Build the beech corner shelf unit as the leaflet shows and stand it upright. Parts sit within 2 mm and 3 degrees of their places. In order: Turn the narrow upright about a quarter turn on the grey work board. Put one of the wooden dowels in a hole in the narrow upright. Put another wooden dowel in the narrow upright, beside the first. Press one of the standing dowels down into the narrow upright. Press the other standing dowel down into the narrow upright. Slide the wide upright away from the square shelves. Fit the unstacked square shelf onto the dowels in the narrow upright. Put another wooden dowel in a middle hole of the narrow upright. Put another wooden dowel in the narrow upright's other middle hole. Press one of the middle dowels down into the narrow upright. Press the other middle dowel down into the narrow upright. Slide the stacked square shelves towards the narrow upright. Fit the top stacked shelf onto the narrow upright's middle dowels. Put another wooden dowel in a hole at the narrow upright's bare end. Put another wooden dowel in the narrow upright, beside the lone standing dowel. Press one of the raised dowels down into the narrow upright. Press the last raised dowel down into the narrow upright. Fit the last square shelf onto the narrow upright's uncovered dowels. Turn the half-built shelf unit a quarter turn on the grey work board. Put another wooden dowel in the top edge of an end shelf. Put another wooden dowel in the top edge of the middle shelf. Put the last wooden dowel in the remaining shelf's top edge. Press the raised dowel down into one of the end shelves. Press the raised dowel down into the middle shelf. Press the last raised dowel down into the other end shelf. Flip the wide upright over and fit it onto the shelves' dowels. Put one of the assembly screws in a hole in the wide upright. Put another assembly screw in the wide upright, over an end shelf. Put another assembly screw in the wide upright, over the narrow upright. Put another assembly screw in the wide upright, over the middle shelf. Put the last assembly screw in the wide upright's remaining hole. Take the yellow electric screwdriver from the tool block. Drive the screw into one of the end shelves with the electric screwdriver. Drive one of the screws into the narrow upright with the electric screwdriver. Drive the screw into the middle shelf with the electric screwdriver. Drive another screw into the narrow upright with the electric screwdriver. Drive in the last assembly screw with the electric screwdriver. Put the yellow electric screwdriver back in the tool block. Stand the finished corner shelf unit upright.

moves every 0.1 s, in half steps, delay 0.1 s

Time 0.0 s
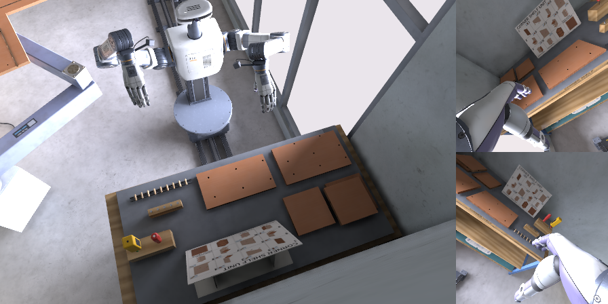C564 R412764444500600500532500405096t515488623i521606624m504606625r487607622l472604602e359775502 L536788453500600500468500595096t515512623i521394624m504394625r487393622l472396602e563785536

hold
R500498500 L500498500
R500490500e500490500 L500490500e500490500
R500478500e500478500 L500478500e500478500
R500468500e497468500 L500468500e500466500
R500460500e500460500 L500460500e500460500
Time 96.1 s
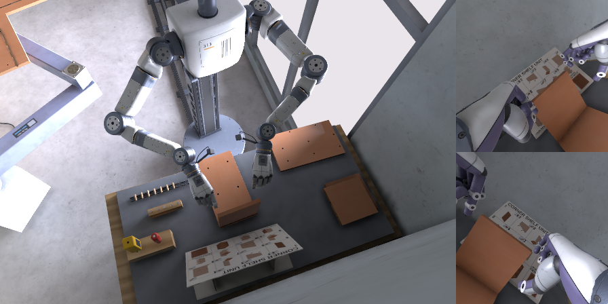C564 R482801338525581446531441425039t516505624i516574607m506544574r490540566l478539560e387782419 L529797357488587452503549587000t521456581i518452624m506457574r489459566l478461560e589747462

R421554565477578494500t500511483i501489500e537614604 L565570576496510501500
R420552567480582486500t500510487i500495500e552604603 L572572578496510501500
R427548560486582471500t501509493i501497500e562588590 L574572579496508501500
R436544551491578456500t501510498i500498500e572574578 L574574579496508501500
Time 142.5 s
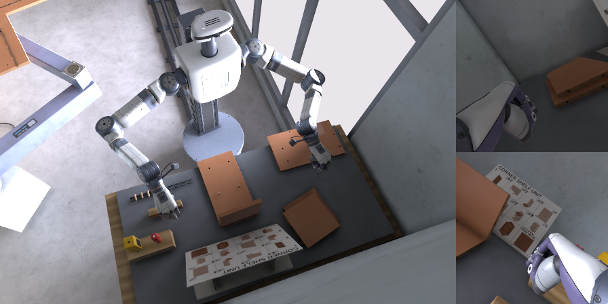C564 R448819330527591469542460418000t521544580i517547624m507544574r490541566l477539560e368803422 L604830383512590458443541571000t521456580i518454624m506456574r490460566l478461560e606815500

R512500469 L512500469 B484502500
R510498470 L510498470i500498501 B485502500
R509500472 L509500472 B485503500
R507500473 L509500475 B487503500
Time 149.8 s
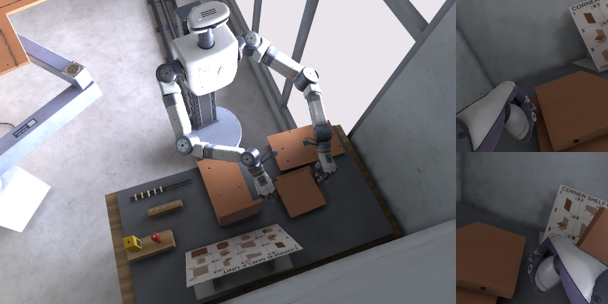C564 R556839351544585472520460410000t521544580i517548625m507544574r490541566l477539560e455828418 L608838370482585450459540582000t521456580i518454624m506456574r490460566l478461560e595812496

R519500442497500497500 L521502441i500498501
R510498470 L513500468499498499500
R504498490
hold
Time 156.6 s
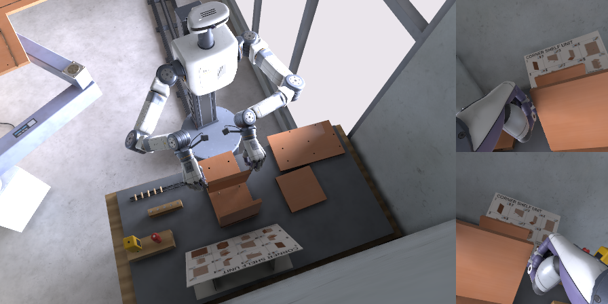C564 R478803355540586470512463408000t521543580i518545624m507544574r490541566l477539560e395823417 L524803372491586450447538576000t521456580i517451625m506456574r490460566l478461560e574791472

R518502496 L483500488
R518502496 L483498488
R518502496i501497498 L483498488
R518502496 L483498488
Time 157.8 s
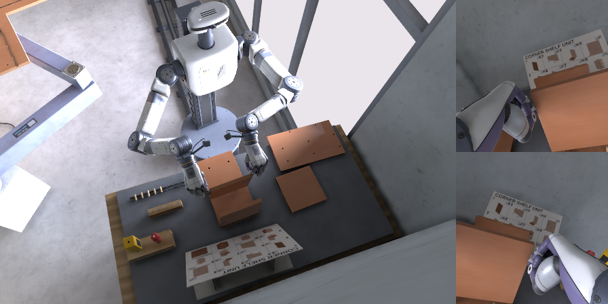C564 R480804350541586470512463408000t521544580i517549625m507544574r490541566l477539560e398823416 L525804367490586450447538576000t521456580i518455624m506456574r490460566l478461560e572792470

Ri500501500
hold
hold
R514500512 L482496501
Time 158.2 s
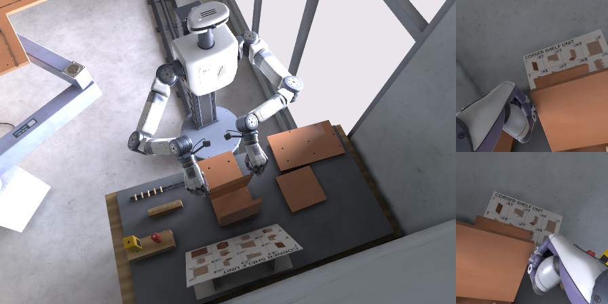C564 R480804350541586470512463408000t521544580i517552626m507544574r490541566l477539560e398823416 L525804367490586450447538576000t521456580i518455623m506456574r490460566l478461560e572792470

R513498513 L480496503i501505498
R512498516 L480496505i500504498
R511498517 L479496507
R511498517 L479496507i500503498
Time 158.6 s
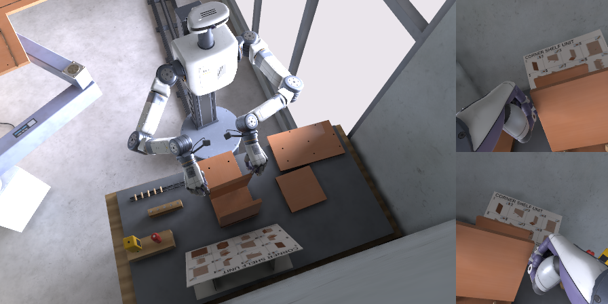C564 R480804351541586470512463408000t521544580i517552626m507544574r490541566l477539560e398823416 L525804368490586450447538576000t521456580i518455624m506456574r490460566l478461560e572792471

R511498517i501497499 L479496507i500503499
R512498516 L480496505i500502499
R512498516 L480496505i500502499
R511498514 Li500501499
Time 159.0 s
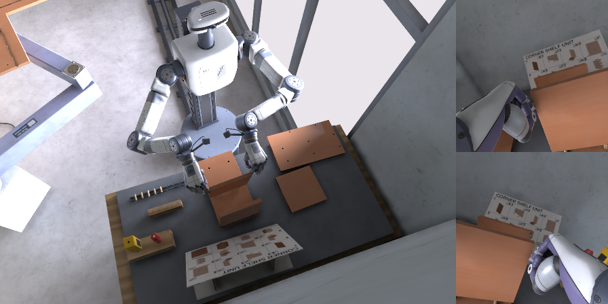C564 R479803352541586470512463408000t521544580i517551625m507544574r490541566l477539560e397823416 L525804370490586450447538576000t521456580i517453624m506456574r490460566l478461560e573792471

L480496503i499501499
Ri501497499 Li499500500
Li499499500
hold
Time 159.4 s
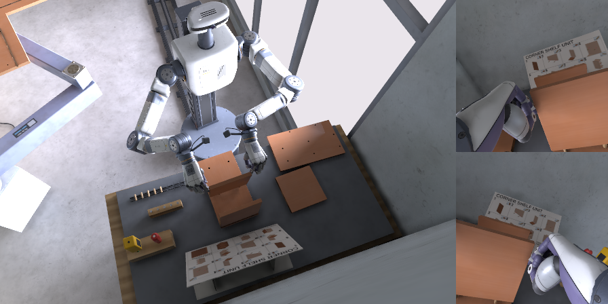C564 R479803353541586470512463408000t521544580i517551625m507544574r490541566l477539560e397823416 L524803370490586450447538576000t521456580i517450625m506456574r490460566l478461560e573792471

hold
Li499501499
hold
hold
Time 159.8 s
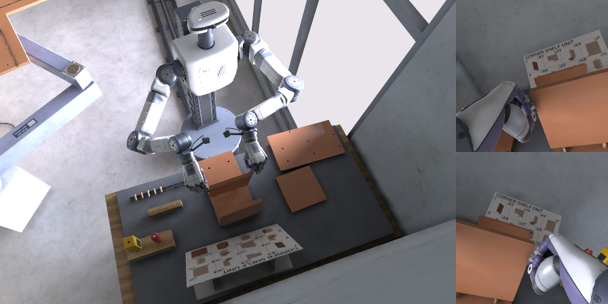C564 R479803353541586470512463408000t521544580i517550625m507544574r490541566l477539560e397823416 L524803370490586450447538576000t521456580i517450625m506456574r490460566l478461560e573792471

R513500510 L480496503
L479496504
R511500511 L479496507e494490497
R511498511e500498500 Le496492499
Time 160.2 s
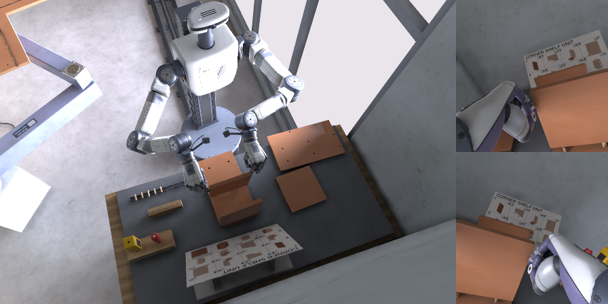C564 R479804353541586470512463408000t521544580i517550625m507544574r490541566l477539560e396824416 L524803371490586450447538576000t521456580i517449625m506456574r490460566l478461560e573791471

R511498511 L479496504
L479496504
hold
hold
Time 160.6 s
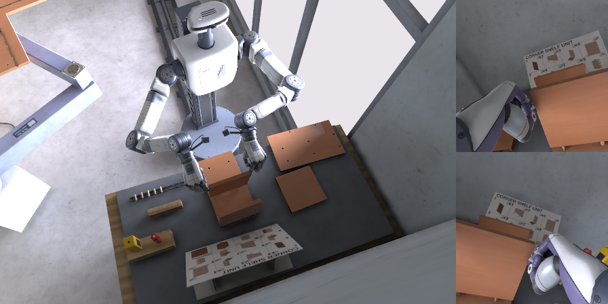C564 R479803354541586470512463408000t521544580i517550625m507544574r490541566l477539560e396823417 L523803371490586450447538576000t521456580i517449625m506456574r490460566l478461560e573791471

hold
hold
hold
Ri500499499
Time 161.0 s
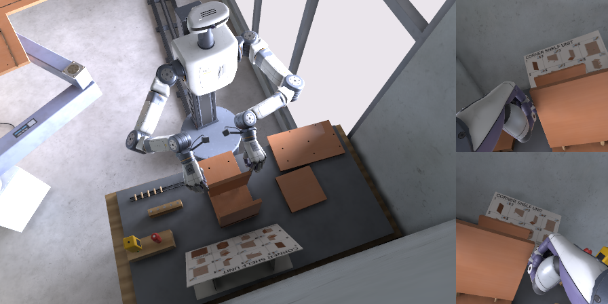C564 R479803354541586470512463408000t521544580i517550625m507544574r490541566l477539560e396823417 L524803371490586450447538576000t521456580i517449625m506456574r490460566l478461560e573791471

hold
L482498501
R513502507 L482500501i500501499
L482502501
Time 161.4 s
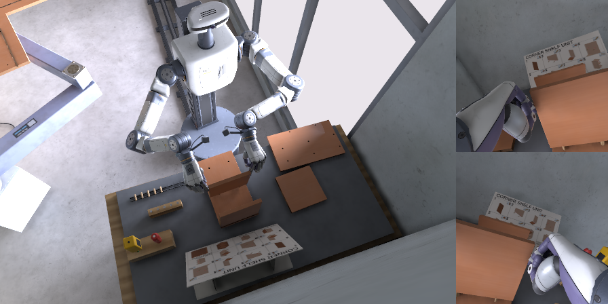C564 R479803354541586470512463408000t521544580i517550625m507544574r490541566l477539560e396823417 L523803372490586450447538576000t521456580i517449625m506456574r490460566l478461560e573791471

R511504509
R511504509 L482502498
R513504510 L483504500
R513504510 L482504501
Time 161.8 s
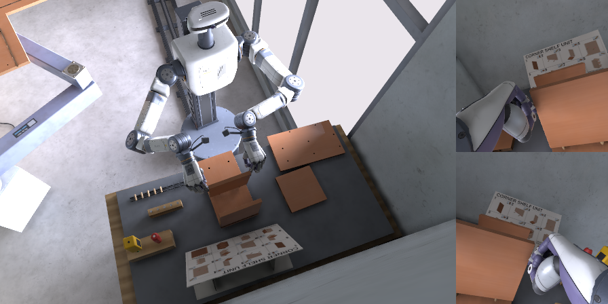C564 R479804354541586470512463408000t521544580i517550625m507544574r490541566l477539560e395824417 L523804371490586450447538576000t521456580i517449625m506456574r490460566l478461560e573791471

R511506511 L482504504
R511506514 L479504507
R508506520 L477504511
R507506521 L477504514
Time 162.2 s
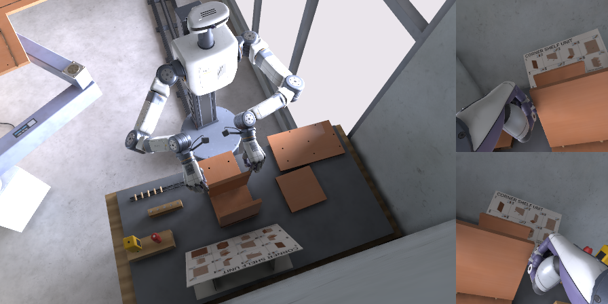C564 R478806355541586470512462408000t521544580i517550625m507544574r490541566l477539560e394824418 L523805373490586450447538576000t521456580i517450625m506456574r490460566l478461560e574792472

R508506520 L479504512
R511506514 L480506505
hold
R513506507
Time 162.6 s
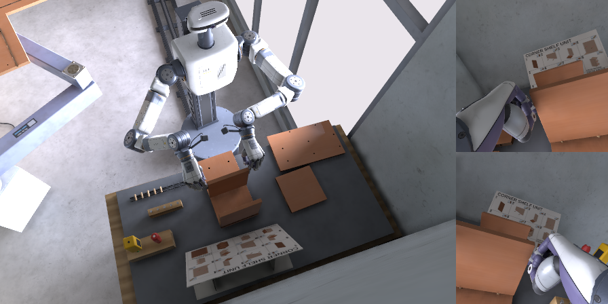C564 R477806357541586470512462408000t521544580i517551625m507544574r490541566l477539560e393825418 L522806375490586450447538576000t521456580i517449625m506456574r490460566l478461560e575793472

Ri500499500
hold
R506500500501492499500 L493500496501510501500
R490492487501482499500i501496498 L513492493501518501500
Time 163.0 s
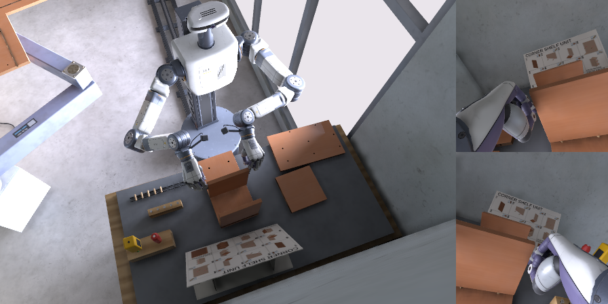C564 R477806357542586471513462408000t521544580i516552626m507544574r490541566l477539560e392825419 L522806375489586450448538577000t521456580i517449625m506456574r490460566l478461560e575793473

R482464481500480500500 L523464492500520500500
R480424483500488500500i501497499 L523424495500514500500e517462514
R496410496494486503500 L507410499500514494500i500498501e504450507
R518426507487474510500i500500501 L487424496497524486500e496456501
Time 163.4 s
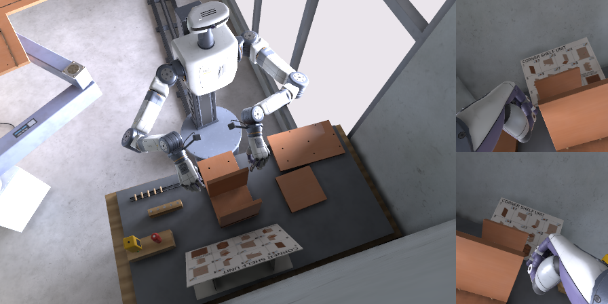C564 R475793354545586475524461411000t521544580i518548624m507544574r490541566l477539560e393818416 L526793374484586452458538582000t521456580i517453624m506456574r490460566l478461560e578787475

R539456515480458517500 L468456487496536476500i500498501e489468497
R555480516474446519500 L454480481495546469500i499500500
R553504518476448518500 L455504482495544469500i500501500
R541518513481462512500 L466518488495532477500
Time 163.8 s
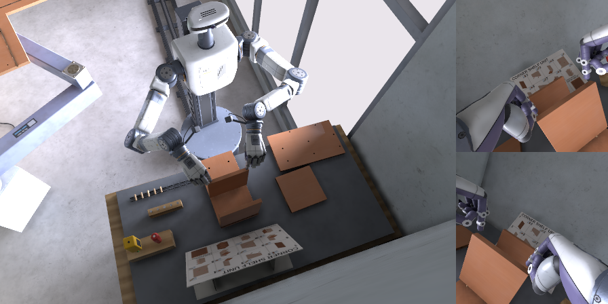C564 R485788358542587476557454432000t521544580i518547624m507544574r490541566l477539560e398815413 L518788370488588454492546589000t521456580i517452625m506456574r490460566l478461560e575782474

R521526507490478507500 L483528494496518487500
R508528506 L492528500
R501528501 L499528501
R500530500500500500500 L500532500
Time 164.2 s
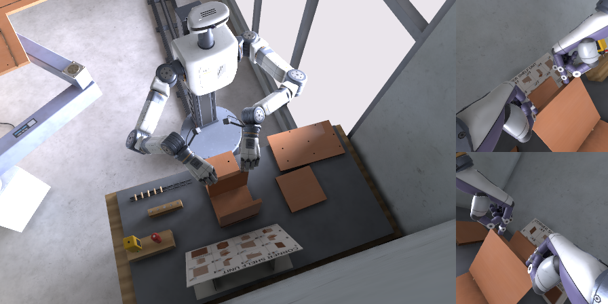C564 R487792359542587475564452440000t521544580i518548625m507544574r490541566l477539560e397817414 L515792370489587452502548588000t521456580i517451625m506456574r490460566l478461560e576785474

R501538496 L501538496
R504544490i500499500 L502546490
R504552487 L503552486i500503499
R506560483i500497499 L503560483
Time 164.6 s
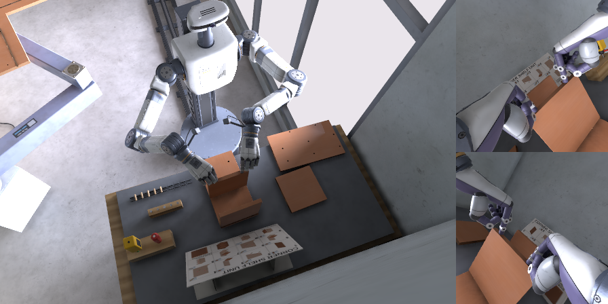C564 R487794360543586473564450442000t521544580i517552626m507544574r490541566l477539560e396820415 L515794371489586451502550587000t521456580i516446626m506456574r490460566l478461560e576787474

R509568480 L505568479i501508498
R510574476 L505574476i502510497e499522499
R512576475i501491497e497518508 L505574473i502512496
Ri502489497 L505570470i502513496
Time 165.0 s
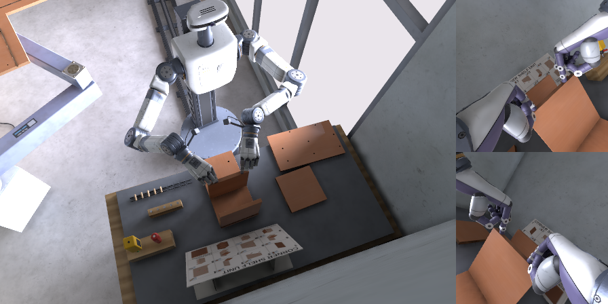C564 R486796361545585472563447443000t521544580i516555627m507544574r490541566l477539560e395822416 L515796372489585449502552585000t521456580i516444627m506456574r490460566l478461560e577789474

R512556475i502488496 L505556473
R510534479i502487496 L503534480i502513496
R509514480i502486495 L502514482i502514495
R506500486i502487496 L500500489i502514495
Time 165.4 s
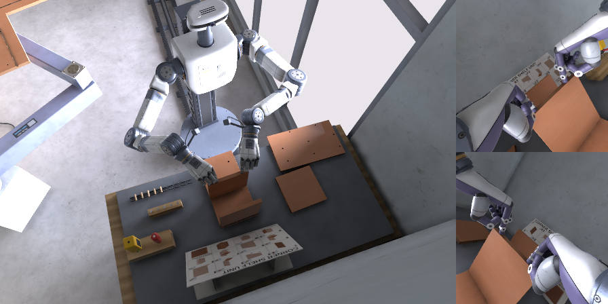C564 R487796360543586474564450442000t521544580i517550625m507544574r490541566l477539560e395820415 L515796370489586451502550587000t521456580i517450625m506456574r490460566l478461560e577787474

R502488493i502490496 L500488494i502512495
R497474497i502491496 L500474500i502511496
R499470501i501496498 L499470501i501505498
R500480503i499503501 L500480503i499495502
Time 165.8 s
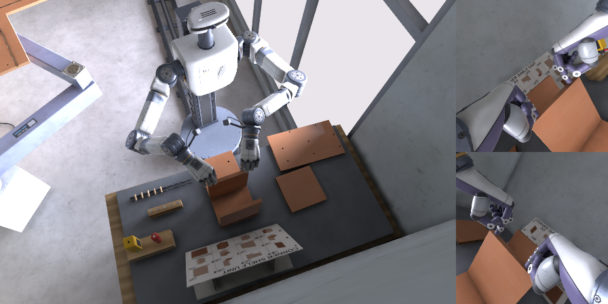C564 R487791359542587476565452440000t521544580i519539621m507544574r490541566l477539560e398817413 L515791370489588453501547588000t521456580i519460622m506456574r490460566l478461560e575784473

Ri499506503
R500502497 L501502499i499496502
Ri499503502 Li499496502
Ri499503501
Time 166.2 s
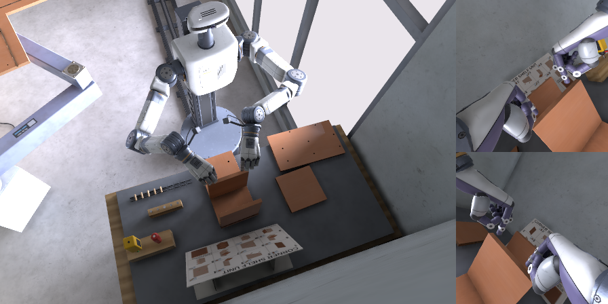C564 R487791359542588476565453440000t521544580i518546624m507544574r490541566l477539560e398816413 L515791370489588453501547588000t521456580i517454624m506456574r490460566l478461560e575783473

hold
L500502500
R500502500
Re496494504 Le503494500
R500502500 L500502500
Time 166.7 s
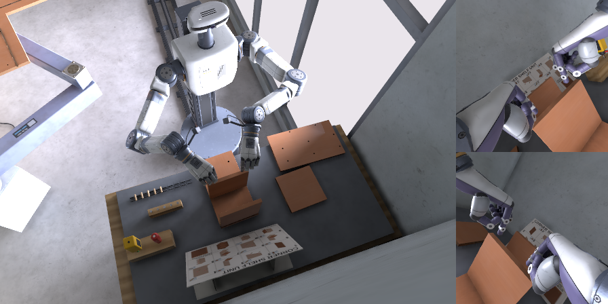C564 R487791359542588476565453440000t521544580i517548624m507544574r490541566l477539560e398816414 L515791370489588453501547588000t521456580i517453624m506456574r490460566l478461560e575783473

Re490488507 Le504490501
Re489488508 Le504490501
Re489482511 Le504486501
Re489484511 Le504488501
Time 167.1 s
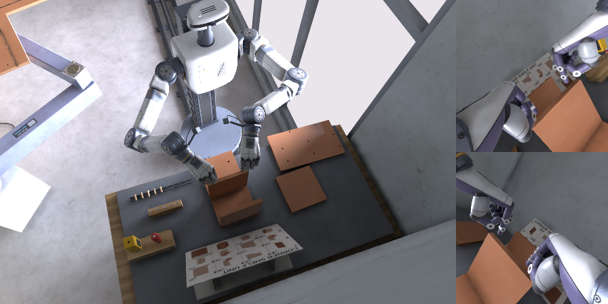C564 R487791359542588476565453440000t521544580i517548624m507544574r490541566l477539560e396813415 L515791370489588453501547588000t521456580i517453624m506456574r490460566l478461560e576781474

R500502500e489482511 L500502500e504486501
Re490482513 Le504486501
Re488478514 Le504482501
Re488476514 Le504482501
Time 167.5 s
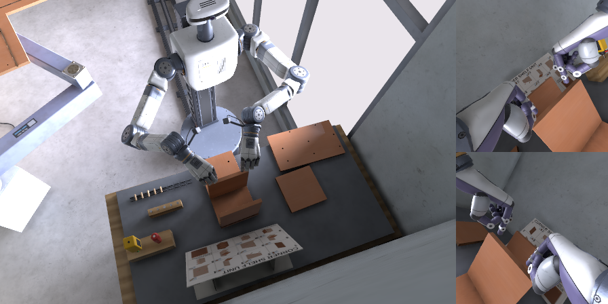C564 R487791359542588476565453440000t521544580i517548624m507544574r490541566l477539560e393809418 L515791370489588453501547588000t521456580i517453624m506456574r490460566l478461560e577777474

Re488478514 Le503484503
Re488476514 Le503484503
Re488476514 Le503484503
Re491476514 Le503484503
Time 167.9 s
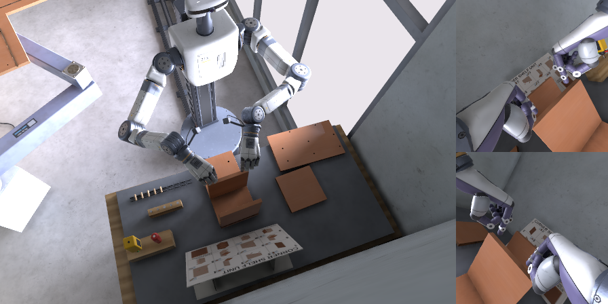C564 R487791359542588476565453440000t521544580i517548624m507544574r490541566l477539560e391804420 L515791370489588453501547588000t521456580i517453624m506456574r490460566l478461560e578774474

Re491476514 Le501484501
R500500500e491474514 Le500484503
Re491472514 Le500482503
Re493472513 Le500482503
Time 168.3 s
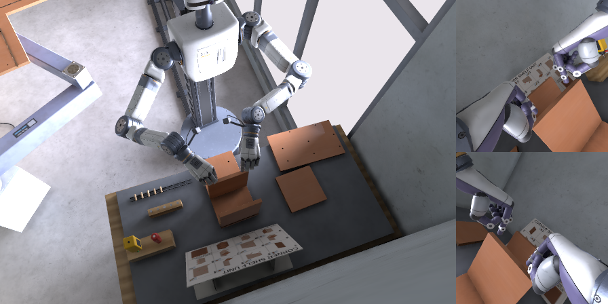C564 R487791359542588476565453440000t521544580i517548624m507544574r490541566l477539560e389799423 L515791370489588453501547588000t521456580i517453624m506456574r490460566l478461560e578770475

Re493474513 Le500482503
R500500500e496476513 Le500484503
Re497478511 L500498500e499486504
Re497482508 Le500488503
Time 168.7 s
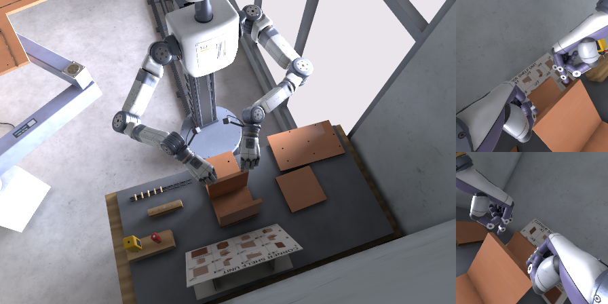C564 R487791359542588476565453440000t521544580i517548624m507544574r490541566l477539560e388793426 L515791370489588453501547588000t521456580i517453624m506456574r490460566l478461560e577767476

Re497484506 Le499490501
Re499488504 Le499494501
R500498500
R500498500
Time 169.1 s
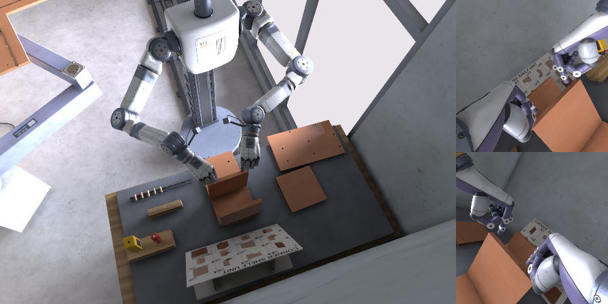C564 R487791359542588476565453440000t521544580i517548624m507544574r490541566l477539560e387791427 L515791370489588453501547588000t521456580i517453624m506456574r490460566l478461560e577765476

hold
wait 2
L500498500
Rt500501505i499506502
Rt498495525i497524505
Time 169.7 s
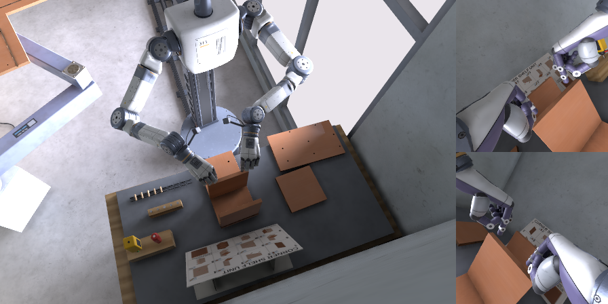C564 R487791359542588476565453440000t521544581i517548625m507544574r490541566l477539560e387791427 L515791370489588453501547588000t521456580i517453624m506456574r490460566l478461560e577765476

Rt496473542i498543503l501500500
Rt494449537i499549498
Rt496451520i500537495
Rt498466502
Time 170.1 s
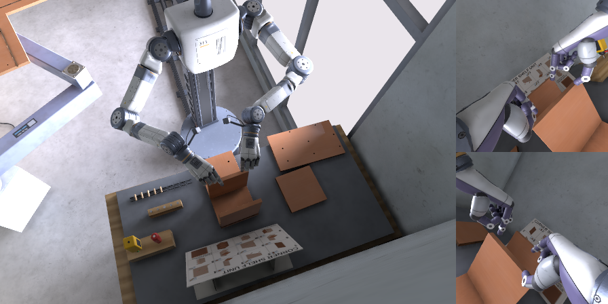C564 R487791359542588476565453440054t516502625i515598626m507544574r490541566l478539560e387791427 L515791370489588453501547588000t521456580i517453624m506456574r490460566l478461560e577765476

hold
hold
hold
Rt500499500
hold
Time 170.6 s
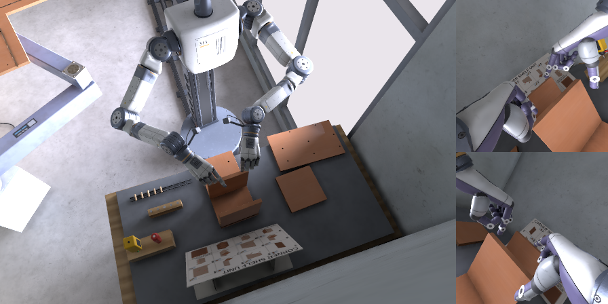C564 R487791359542588476565453440072t515488623i515606624m507544574r490541566l478539560e387791427 L515791370489588453501547588000t521456580i517453624m506456574r490460566l478461560e577765476

R496504501499504501500t500513502i500494502 L498500507
R474516505494520500500t500516501i500488502 L491500531
R452528511487540498500t500513501 L488504556
R435538516480554497500t500508497i500488498e485568573 L502518576499502501500e539520540
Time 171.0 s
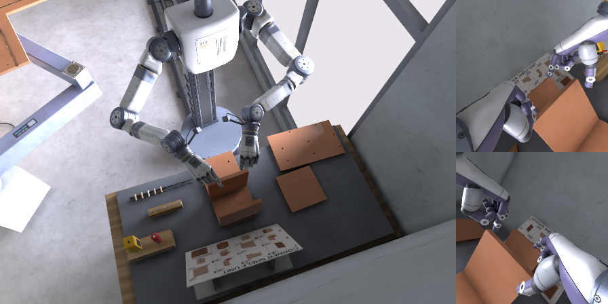C564 R482794359538586467556450434052t515502625i515595626m507544574r490541566l478539560e384794431 L514791375489588453501547588000t521456580i517453624m506456574r490460566l478461560e580767478

R428542517477564497500t500509491i500490492e510598591 L520534584497504500500
R421550516476572498500t500512483i500488486e535610602 L541548580497506500500
R416554514476576498500i501489484 L555560574497508500500
R413554514479580493500t501510490i502490489 L567566572496510501500
